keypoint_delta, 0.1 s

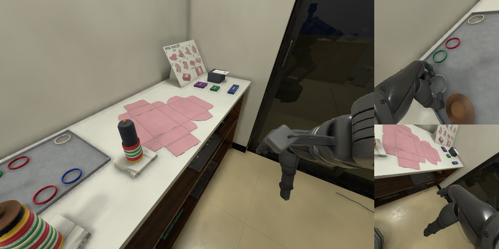R 193 288 216, 0 100 0, 0 0 100, 96, tips 15 -12 123, 21 106 124, 4 106 125, -13 107 122, -28 104 102. L -646 454 199, 14 99 10, 59 0 -81, 32, tips 15 -14 111, 15 -79 112, 6 -43 69, -10 -40 61, -21 -40 55. Base. Camera 1265, 0 60 80, 100 0 0

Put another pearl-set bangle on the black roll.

R500500500500500500500499500 L505485502492501510510501487t500496500i500504499m500500499r500499498l500500499 B500500500
